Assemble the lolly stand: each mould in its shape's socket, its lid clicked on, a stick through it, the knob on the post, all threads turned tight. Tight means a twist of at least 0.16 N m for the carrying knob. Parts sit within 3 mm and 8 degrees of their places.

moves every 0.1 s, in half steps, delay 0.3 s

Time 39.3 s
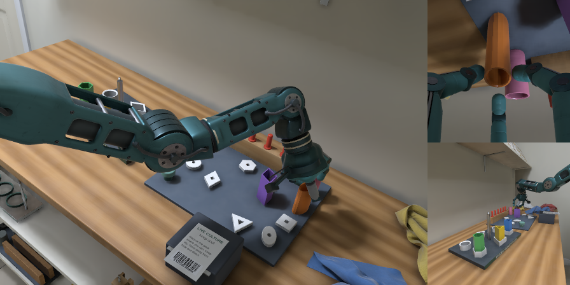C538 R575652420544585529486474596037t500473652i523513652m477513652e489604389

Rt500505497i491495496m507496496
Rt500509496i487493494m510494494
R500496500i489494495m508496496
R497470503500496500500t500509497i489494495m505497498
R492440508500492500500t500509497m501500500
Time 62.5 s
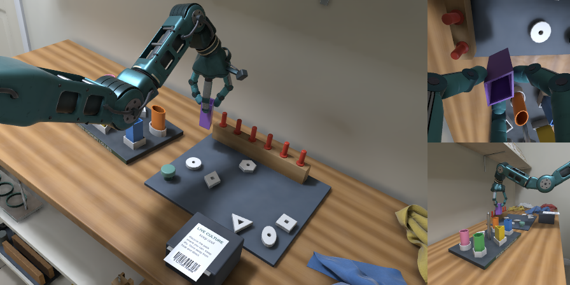C538 R510635476500600499408500461032t500476652i521512652m479512651e464604416

R404502581502476499500i490492495m509494496
R397520565502476499500i490492495m509494496
R394536546500476500500i490492495m509494496
R394546533501478502500i490492495m509494496
R407548521503482501500i490492495m509494496
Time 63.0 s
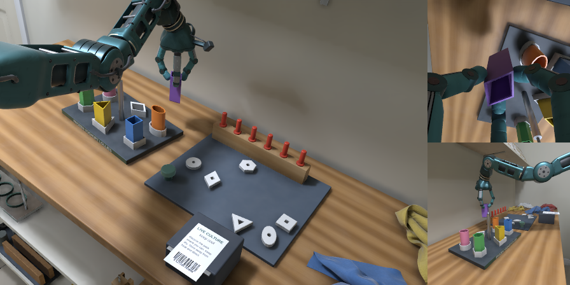C538 R486633500500600499419500441032t500476652i521512652m479512651e453591429

R423542514503486501500i490492495m509494496
R448526510500490500500i490491495m509494496
R476512504i490491495m509493496
Ri490491495m508493496
Ri490491495m508493496
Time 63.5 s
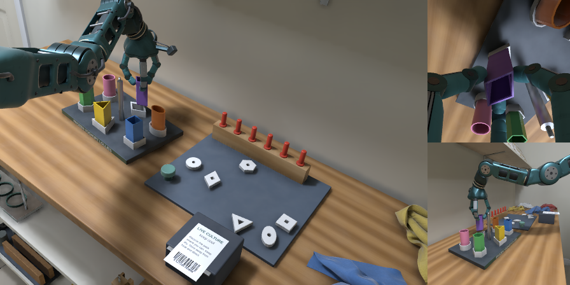C538 R462644508500600500430500428032t500476652i521512652m479512651e440595431

Ri490491495m508493496
Ri490491495m508493496
Ri490491495m508493496
R500502500501500497500i490491495m508493496
R499506498i490491495m508493496
R499510498499500498500i490491495m508493496
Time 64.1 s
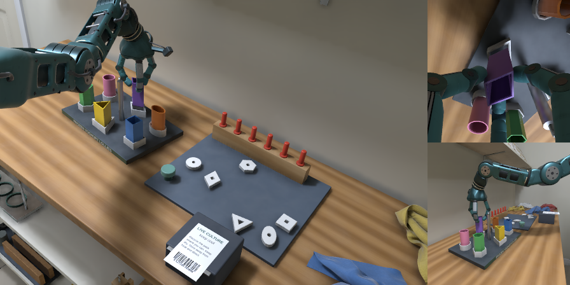C538 R460645508500600500431500428032t500476652i521512652m479512651e438595431

R500512500i490491495m508493496
R500512500i490491495m508493496
R500514500i490490495m508493496
R500518500i490490495m508493496
R500520500i490490495m508493496
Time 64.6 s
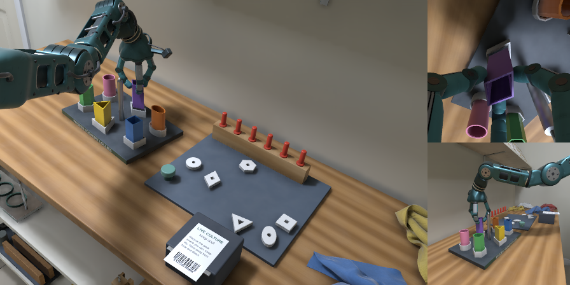C538 R460646508501600500431501428032t500476652i521512652m479512651e438595431

R502520499i490490495m508493496
R502516499i490490495m508493496
Ri490490495m508493496
R500502500i490490495m508493496
Ri490490495m508493496
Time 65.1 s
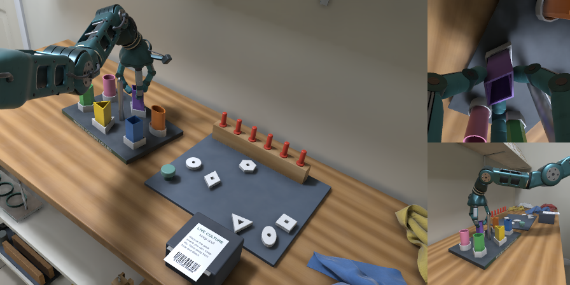C538 R460651508501600499431501428032t500476652i521512652m479512651e438596430

Ri490490495m507493496
Rt500507497i493492496m506495497
Rt500503499i497497499m502498499
Rt500499500i501500500m499500500
Rt500499500i501501500m499501500
Rt500498500i502501500m498501500
Rt500498500i502501500m498501500
Rt500494500i505503500m495503500
Rt500489500i510506500m490506500
Rt500489500m490506501
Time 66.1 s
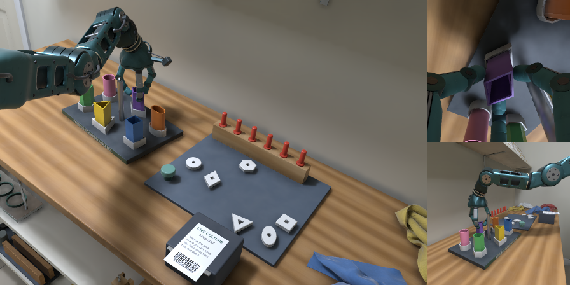C538 R461652508501600500431501428037t500473652i523514652m477513652e438596430

hold
Ri503502500
Rm498501500
R500496500
R500476500
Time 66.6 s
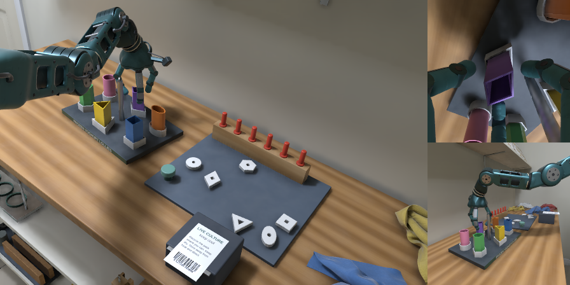C538 R461652508501600500431501428061t500461652i534519652m467519653e438596430

R502454499
R513450490501502497500
R529458476503506497500
R555468452507514495500
R581476430508522492500
R591488412507526490500
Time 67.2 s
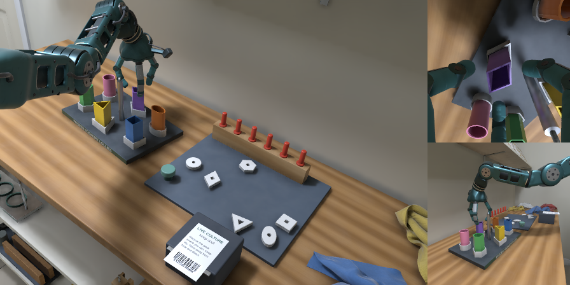C538 R462645507502600500431502428062t500460652i534520652m466520652e438596430

R589496404509526490500
R585504400508526488500
R580512399506526489500
R576528404506528489500
R574546409506528489500
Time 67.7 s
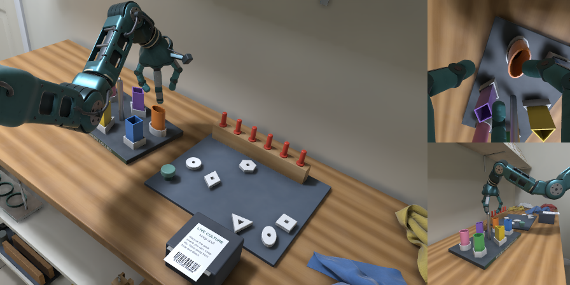C538 R481639489510599507419512442062t500460652i534520652m466520652e444613417

R569556413504526489500
R561558421502522490500
R550550435500520491500
R539540450501516493500
R521522473
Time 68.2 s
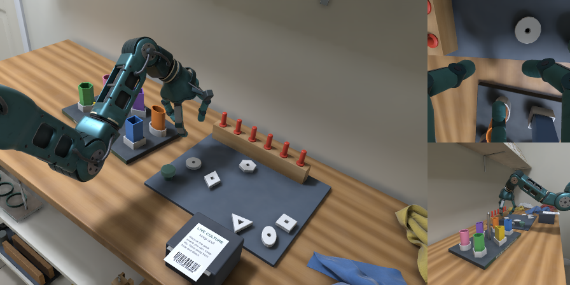C538 R501648464522597509410524464062t500460652i534520652m466520652e447627399

R507508490
hold
hold
R501516502498502501500
R501532502
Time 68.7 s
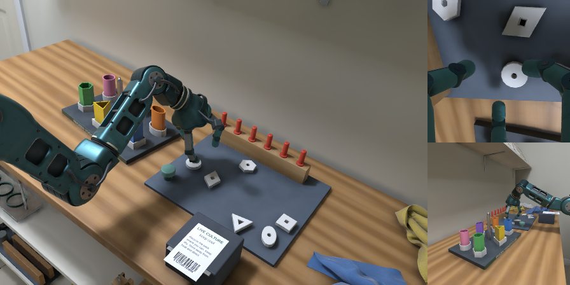C538 R509656452527596508407528475063t500460652i534520652m466520652e447632391

R500540500
R500540500
R500532500
R500522500
R500512500
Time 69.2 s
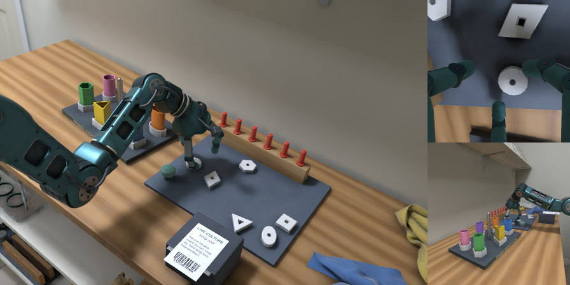C538 R509663452527596506407527475063t500460652i534520652m466520652e446632390

hold
hold
Rt500503500i498499500m502499500
Rt500508500i493496500m507496500
Rt500512500i490494500m510494500
Rt500501500i499500500m501499500
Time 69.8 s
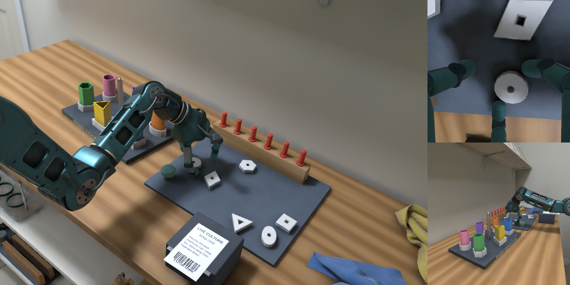C538 R509667453527596507407528475062t500460652i534520652m466520652e446633389

Rt500504499i495497499m505497499
Rt500506498i491495497m509495497
Rt500509497i489493496m511493496
Rt500506498
hold
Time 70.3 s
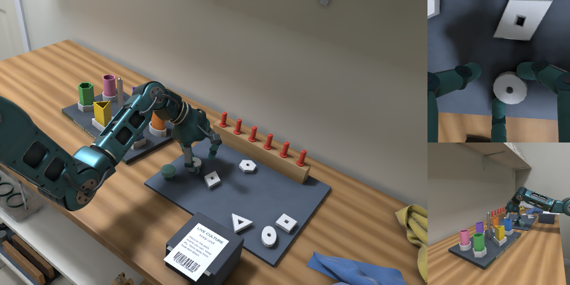C538 R509667453527596506407528475047t500469652i528516652m472516652e446633389

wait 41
R500494500
R497470503500498500500
R491442510500496500500
R480422529500488500500
R464416548500480500500
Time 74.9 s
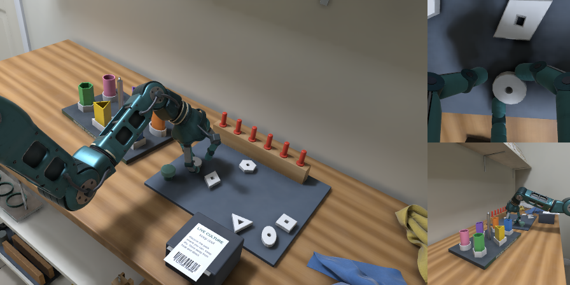C538 R509667453527596506407528475040t500476650i527515652m473515652e446633389

R446422567500474500500
R432432580500468500500
R427444588500466500500
R424452592501464502500
R423456593501464502500
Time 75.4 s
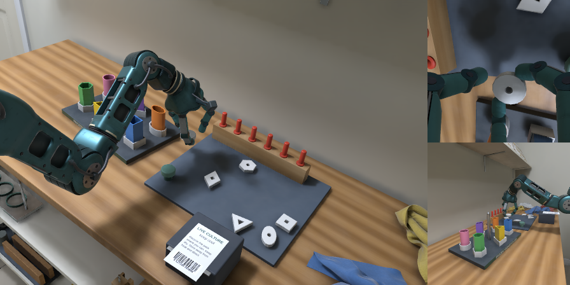C538 R502648462526596510411528463040t500476650i527515652m473515652e446629397

R421462594500466500500
R419468594500466500500
R418472592501466502500
R416480591501466502500
R410488589503466501500
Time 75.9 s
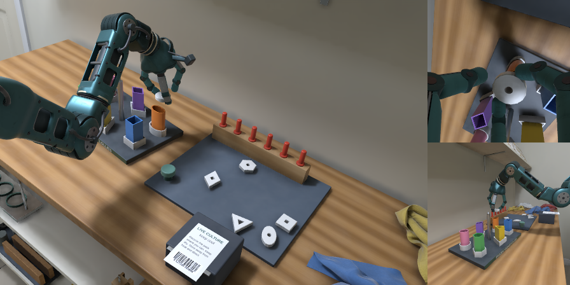C538 R482635487522596517427528437040t500476650i527515652m473515652e442619412

R404504586503466501500
R403518577503466501500
R404528570502468499500
R412536563502472499500
R428542549501478502500
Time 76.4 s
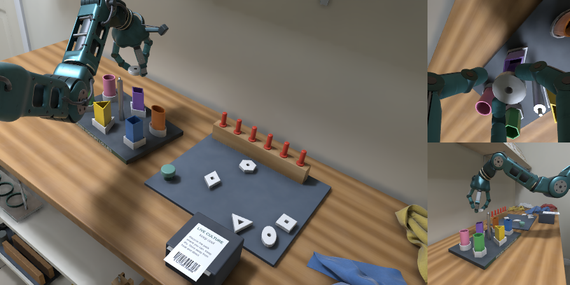C538 R459631511515596523450527418040t500476650i527515652m473515652e434607424

R449542533501484502500
R474526516503492501500
hold
hold
R502502499
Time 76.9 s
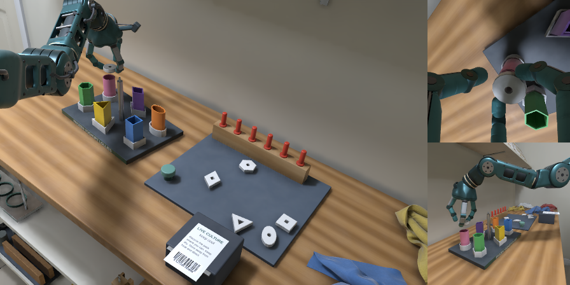C538 R438640527509596525470526408040t500476650i527515652m473515652e427597430

hold
hold
hold
hold
hold
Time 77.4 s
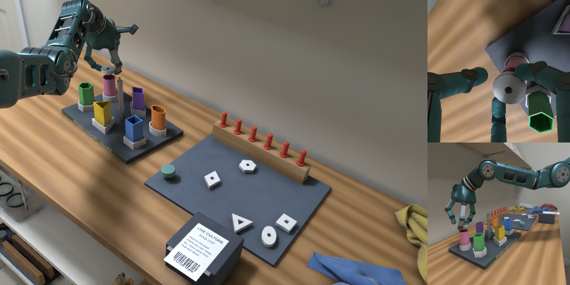C538 R437642527509596526471528408040t500476650i527515652m473515652e426598430

Rt500502499i487493495m513493495
R501506497498500501500t500503499i487492495m513492495
R501510497
R502512499
R502512499
R500512500
R500512500
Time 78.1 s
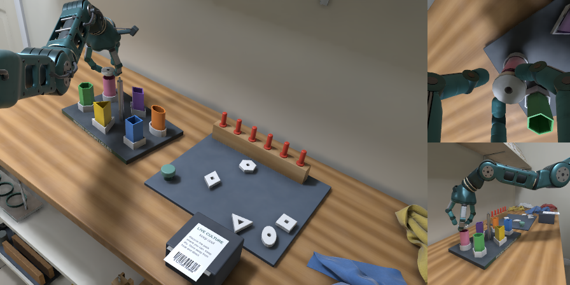C538 R437643527508596525471527408038t500479649i526515652m473515652e427598430

R500510500
R500512500
R500512500
R500512500
R499516498
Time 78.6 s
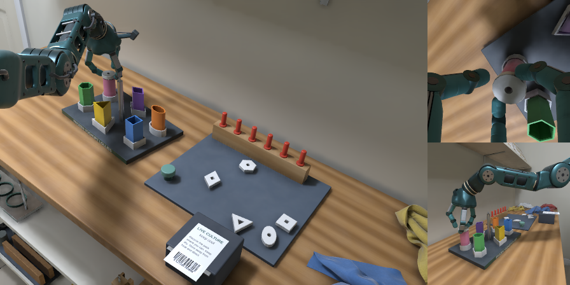C538 R437646527508596525471527408038t500479649i526515652m473515652e427598430

R499520498
hold
hold
R500518500
hold
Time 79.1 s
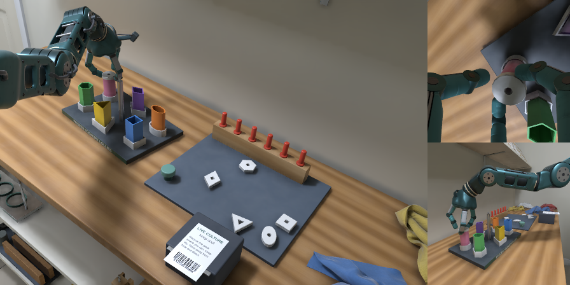C538 R437647527509596526471528408037t500479649i526515651m474515651e427598430

hold
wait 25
R500514500
R500508500t500498501i489494497m510494497
R502502499500500500500t500491502i497498499m503499499
R502500499t500484504i505503501m495503501
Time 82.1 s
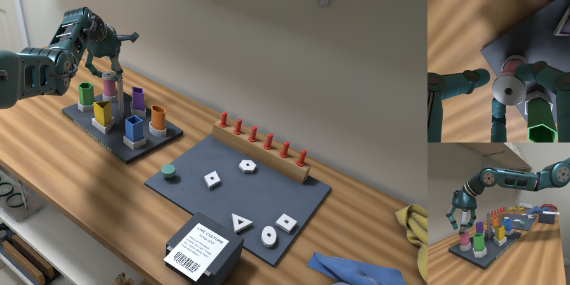C538 R437647527508596526471527408037t500479649i526515651m474515651e427598430

R502496499t500484503i507504501m492504501
R503482497i508505501m492505501
R508464494502502499500i505503501m495503501
R527460486504508498500i502501500m498501500
R548466475505514498500
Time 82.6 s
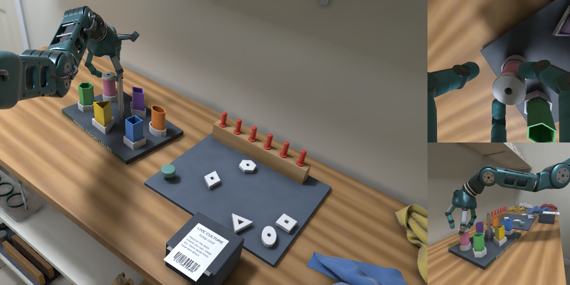C538 R437647527508596526471527408056t500463652i531518652m469518652e427598430

R581480456507522497500
R605490441509530496500
R618500431511534495500
R620504430512536493500
R617510429511536491500
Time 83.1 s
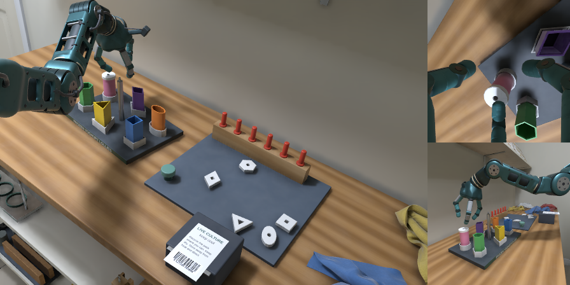C538 R450638520514595529461532414062t500461653i534520652m466520652e430606425

R614514426511538491500
R611518423510538489500
R610518421510538489500
R609520420508540488500
R609520420508540488500
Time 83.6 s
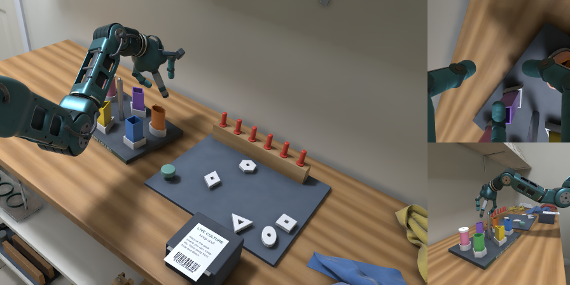C538 R481640500530590532438544435062t500461653i534520652m466520652e438620412

R608522422507540486500
R608524422506540484500
R607524420504538485500
R605524421503538488500
R604526424503536488500
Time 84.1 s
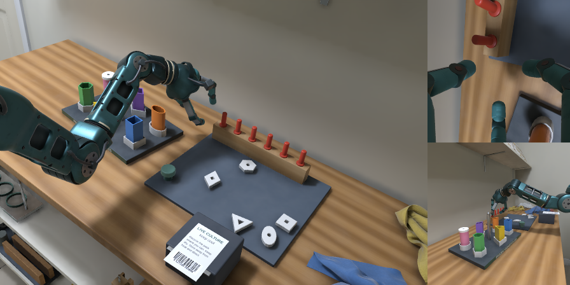C538 R511645478551583525425556465062t500461653i534520652m466520652e444627400

R599528431501534488500
R582528442500528491500
R564526457501520493500
R535518476500510496500
R511504491
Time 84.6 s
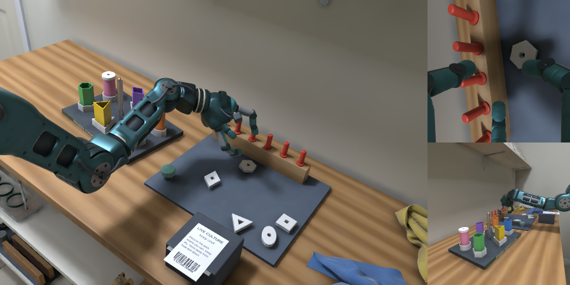C538 R538652458564576508424565491062t500461653i534520652m466520652e451628396

hold
hold
R501516502
R501534502500502500500
R500542500
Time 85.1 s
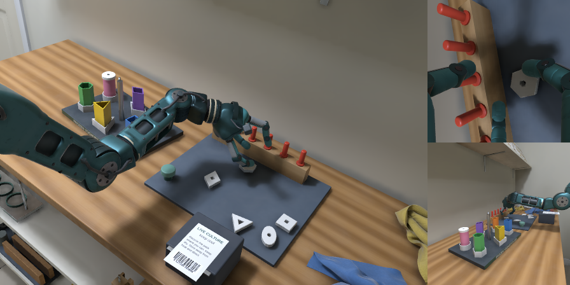C538 R544655453567574504426567496062t500461653i534520652m466520652e455626396

R498540501
R498532501
R498522501
hold
R500504500
